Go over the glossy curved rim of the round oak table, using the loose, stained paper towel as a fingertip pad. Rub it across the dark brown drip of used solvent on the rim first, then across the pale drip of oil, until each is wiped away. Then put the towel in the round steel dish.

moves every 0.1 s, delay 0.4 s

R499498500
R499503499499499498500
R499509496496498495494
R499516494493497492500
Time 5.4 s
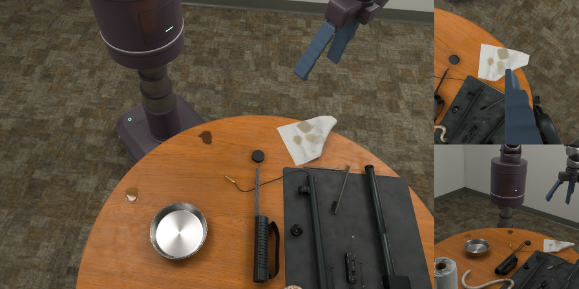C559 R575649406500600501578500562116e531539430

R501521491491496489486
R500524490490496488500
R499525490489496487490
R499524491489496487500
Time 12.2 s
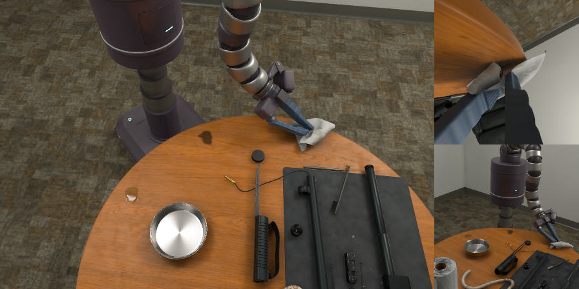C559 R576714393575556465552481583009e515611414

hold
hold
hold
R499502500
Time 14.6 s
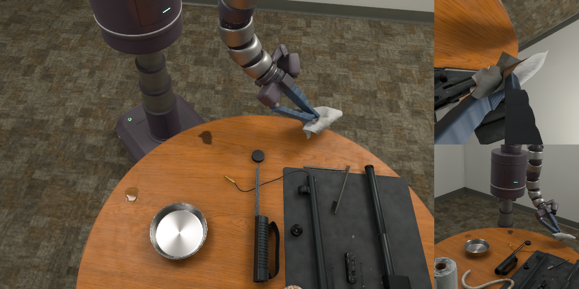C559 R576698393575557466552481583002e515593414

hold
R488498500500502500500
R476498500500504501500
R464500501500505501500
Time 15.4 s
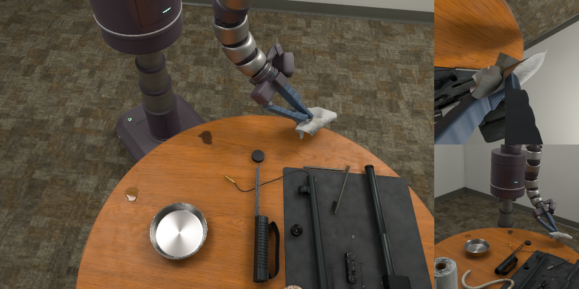C559 R569698393573558463556482581002e512593413

R452507500500507502500
R452509500500508502500
R451509499500508502500
R451511499500508502500e465521494
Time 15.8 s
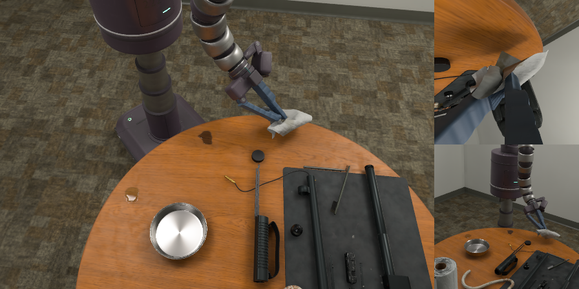C559 R549699393566560455565483574002e500596409

R453511498499508501500e464521495
R454513497500508502500e465521496
R455514496500508502500e465520496
R462512495
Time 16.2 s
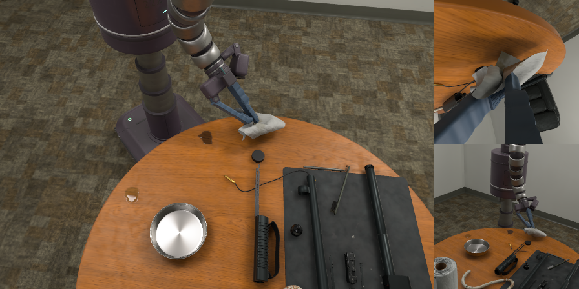C559 R528703393559562448574485566002e486603405

R471510496500503501500
R479508497
R486505498
R492502500
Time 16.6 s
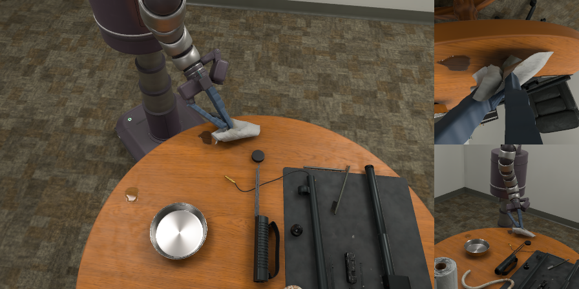C559 R508710391551563442581487558002e470612403

hold
R500498501
hold
hold
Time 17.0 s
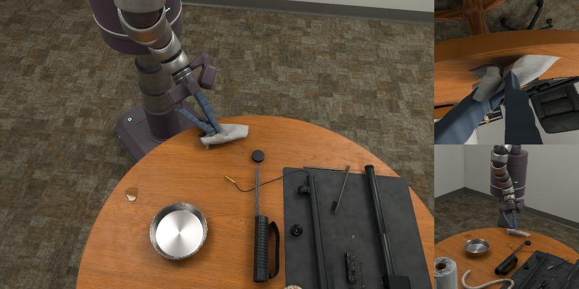C559 R500713389550563441582488556002e459617401

hold
hold
R501499502
hold
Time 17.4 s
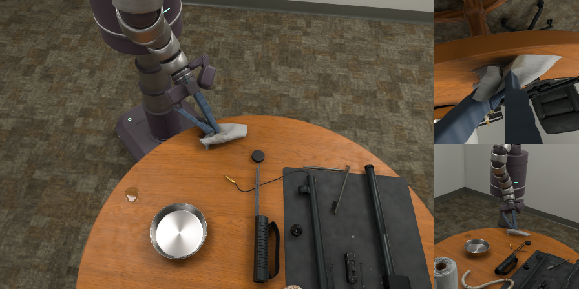C559 R500713389550564441582488556002e458617400

hold
hold
hold
R498499500
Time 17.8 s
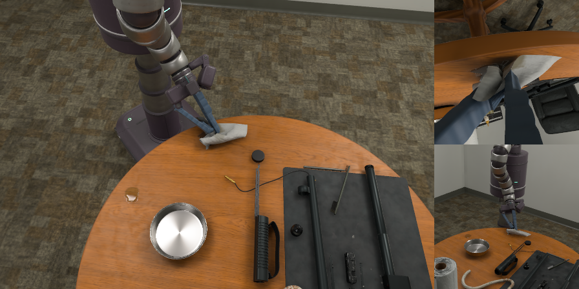C559 R500713390550564441582488556002e459617401

R493499500500501500500
R488500501500503500500
R485500504500503500500
R481500504500503500500
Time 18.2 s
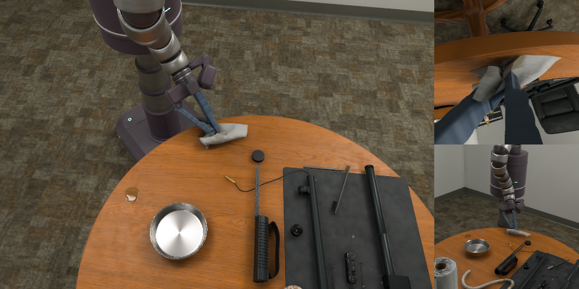C559 R500713390550564441582488556002e459617401

R472500498500506500500
R467501491500509500500
R470501483500510500500
R479500478499508500500
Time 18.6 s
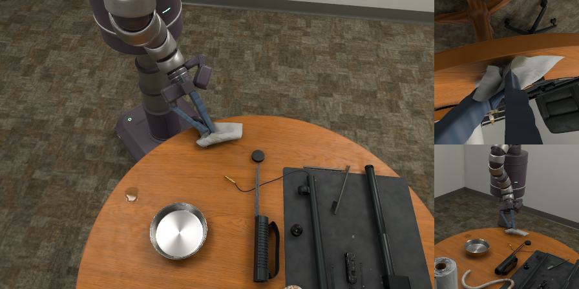C559 R495714390548564440584488553002e454619401

R493500478
R507500483
R521500492500497501500
R530500501500494501500
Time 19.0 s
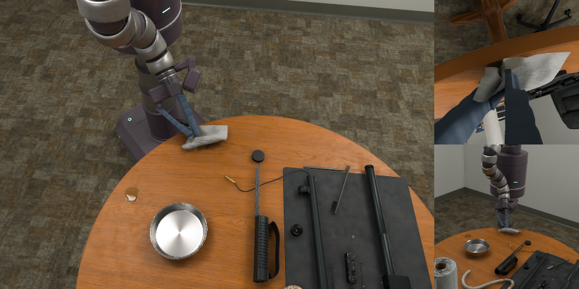C559 R483714385541564435589487543002e442621401

R534500511500492500500
R531499518500491500500
R523500523500492500500
R511500524501495500500
